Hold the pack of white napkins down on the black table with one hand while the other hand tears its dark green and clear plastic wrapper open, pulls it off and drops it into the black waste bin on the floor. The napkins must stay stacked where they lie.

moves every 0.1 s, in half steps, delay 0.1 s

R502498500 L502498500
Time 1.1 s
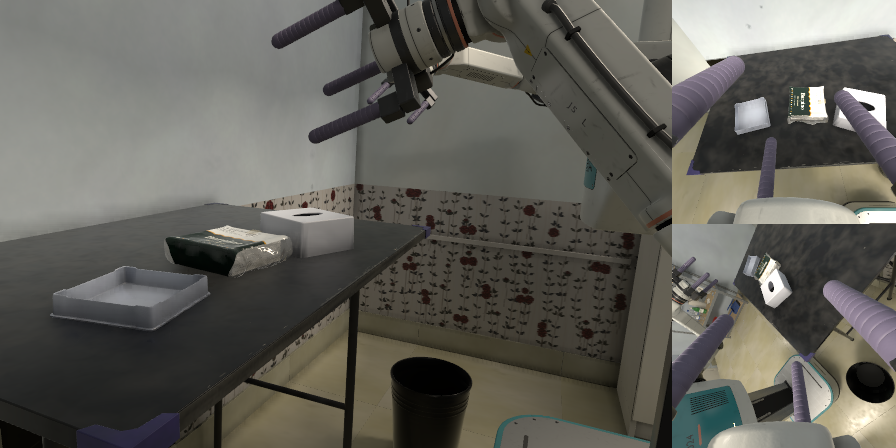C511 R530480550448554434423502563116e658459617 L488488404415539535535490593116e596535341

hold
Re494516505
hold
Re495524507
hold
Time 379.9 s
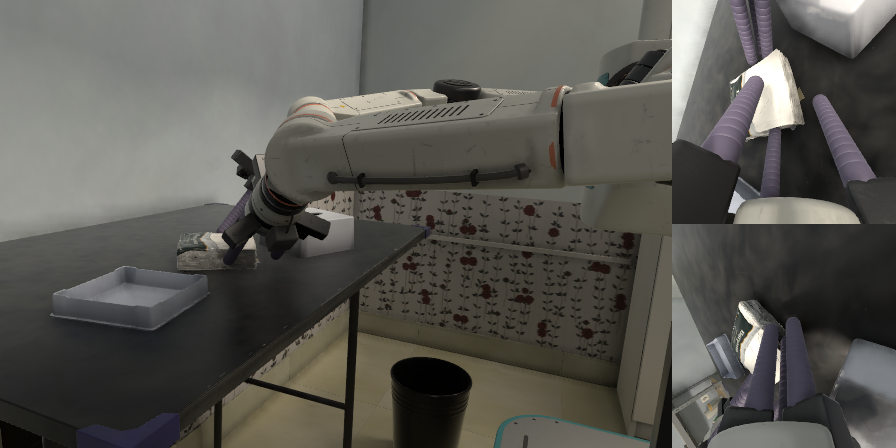C511 R454547451446578469489530595013e565481531 L468544430462559571591539517068e576494332

L528496521
R510500483 L530496521
L528496521504506502497
L527496523
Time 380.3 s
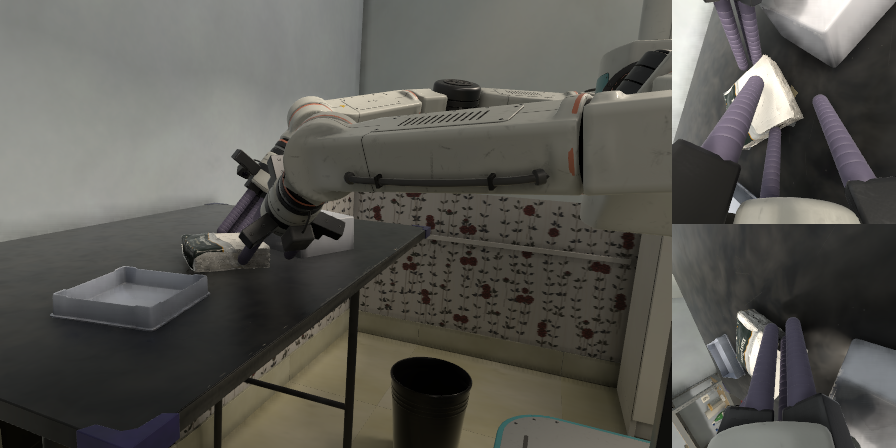C511 R453547451446578469489530595013e565481531 L474544432462559571591538517068e580496331

R510500481 L522496522
R512500481 L518496520
L516496520
L512494521
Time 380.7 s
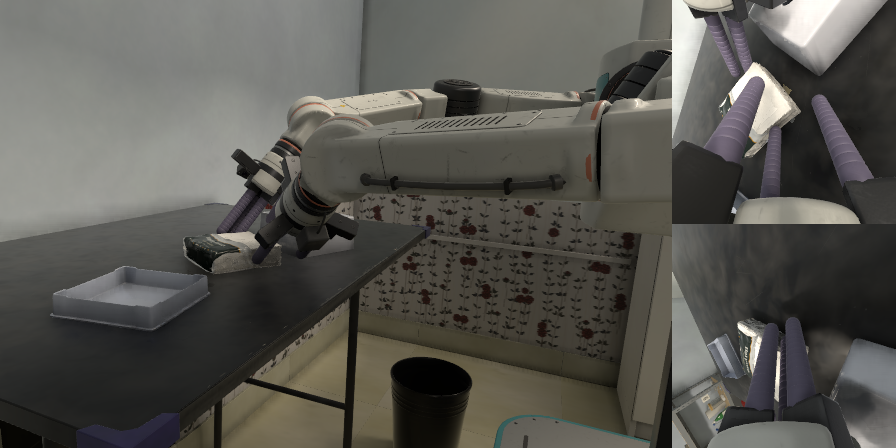C511 R453546451446578469489530595013e565481531 L478544433462558572591538517066e582497330

R512502481 L508494517
hold
L501496514
hold
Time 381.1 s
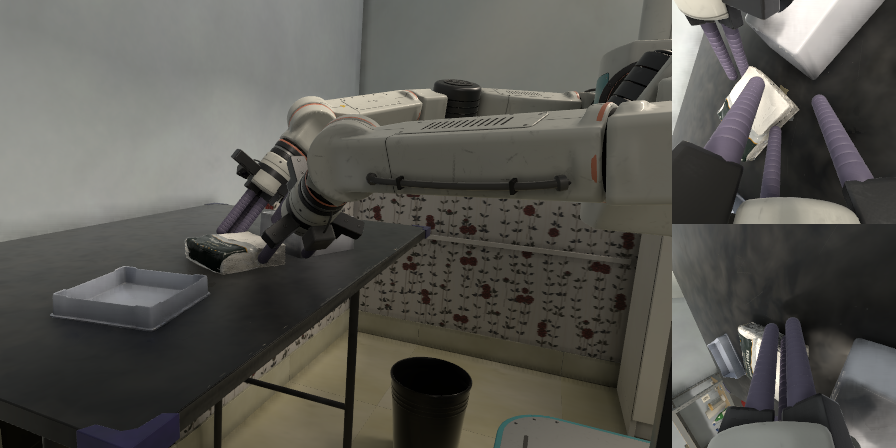C511 R453546451446578469489530595013e565481530 L479544434462558572591538517066e582497330

hold
R505502491 L507494507
R498500500 L512494503
R491500507 L516496498
R485498512500498500500 L514490495502502500500
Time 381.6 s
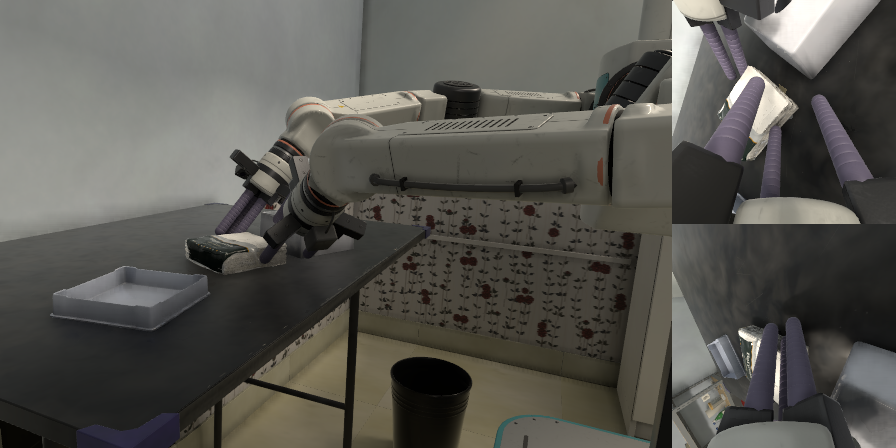C511 R452547451446578468488531594014e565482530 L480544433462558572591538517065e584498330

R484496504500492500500 L505460493503490492500
R487496495500488500500 L497434492505478485518
R495498494500490500500 L491444491504472481500
L487470493504472479500
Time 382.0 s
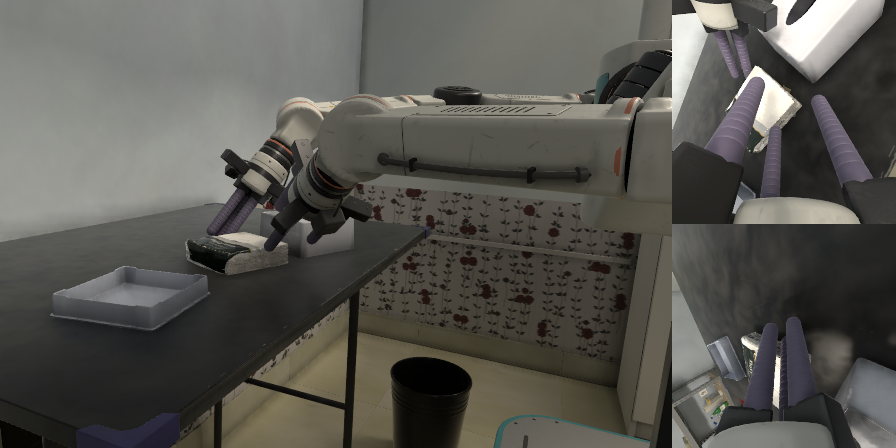C511 R449547451449578464482531593015e565486525 L480534431459559570591531527074e586498329

L485484495504472481500
L485488495504472481500
L483490496504472481500
L481492496504472481500
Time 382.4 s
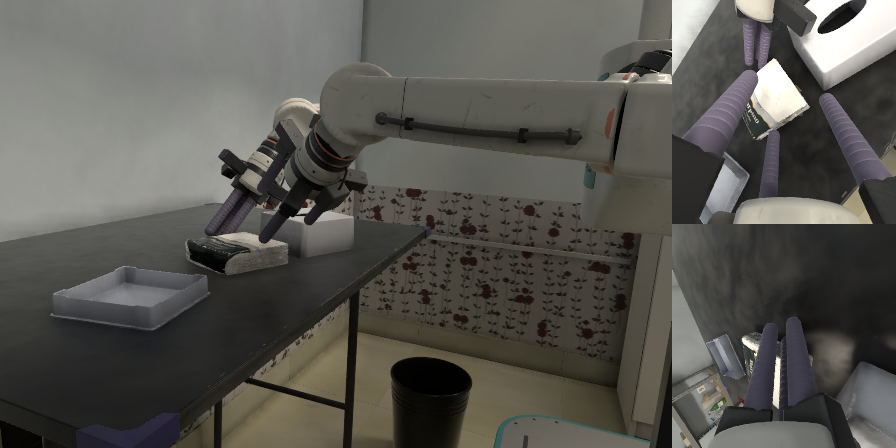C511 R448547451449578464481531593015e565486525 L477531430454564562587516547083e583496330

L481494496502472480500
L482494498502472480500
L481496496504470481500
L483498496504470481500
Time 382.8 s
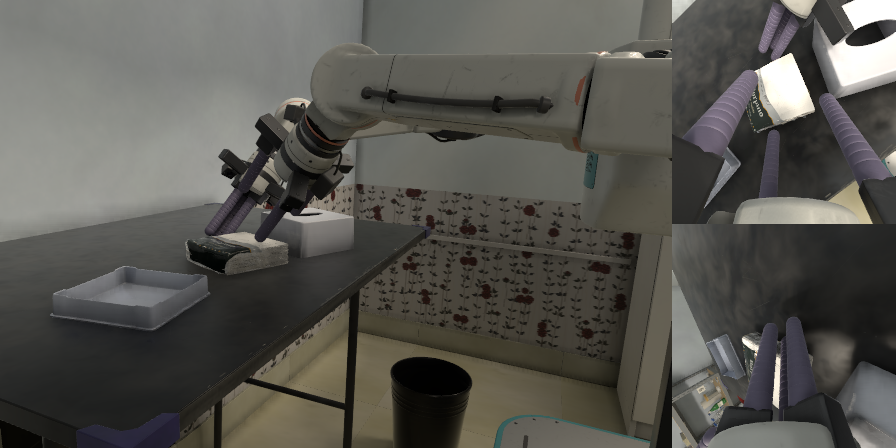C511 R448547451449578464481531593015e565486525 L472531429452570554576502565083e577493331

L483498496504472481500
L481500494502472482500
L479502492502472480500
L479502492504472479500
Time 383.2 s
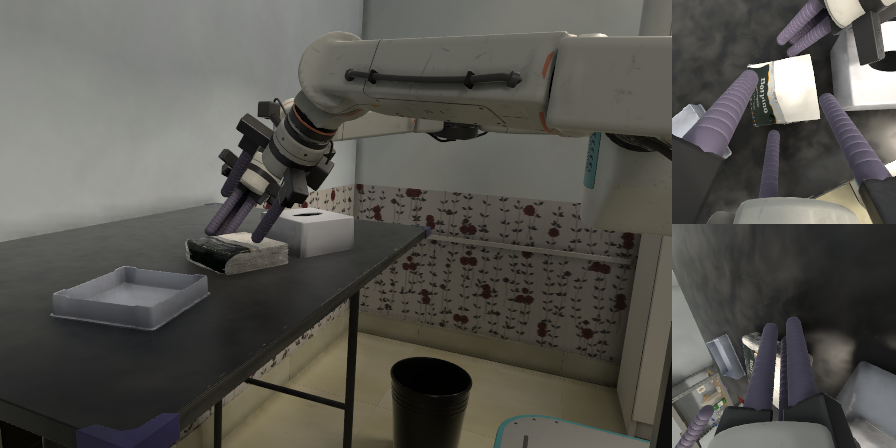C511 R448547451449578464481531593015e565486525 L468531427452575545559490580083e570489334

L479504492504472481500
L479506492502472482500
L483506494502472480500
L487508495504470479500
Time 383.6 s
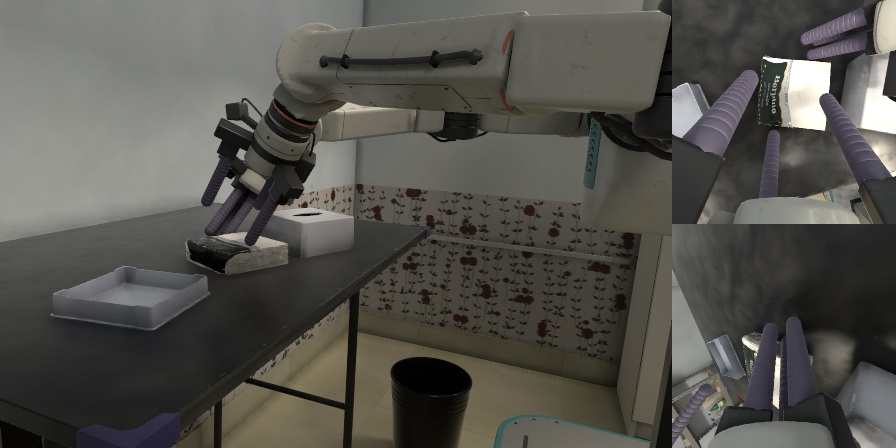C511 R448547451449578464481531593015e565486525 L462533425455581537538480590083e564485337

L491510495504472481500
L496514496502472482500
L500528496502472482500
L504540500504474481500
